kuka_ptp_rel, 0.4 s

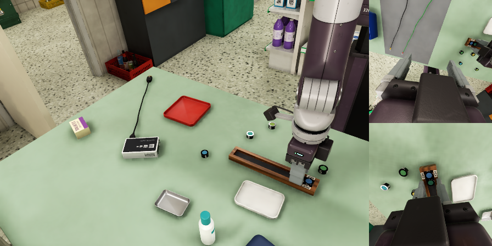R joints -10 52 39 75 1 14 -77, 440 -118 855, 0 0 -100, 100 -5 0, 31. L joints -12 26 24 105 0 25 13, 412 112 1036, 0 0 -100, 0 -100 0, 94. Torso joints 848. Camera 894 -63 1381, -59 -49 -64, -55 83 -12

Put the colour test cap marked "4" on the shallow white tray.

R: PTP_REL {A1 -0.01, A2 0.82, A3 -0.02, A4 -0.58, A5 0.01, A6 -0.21, A7 0.01}
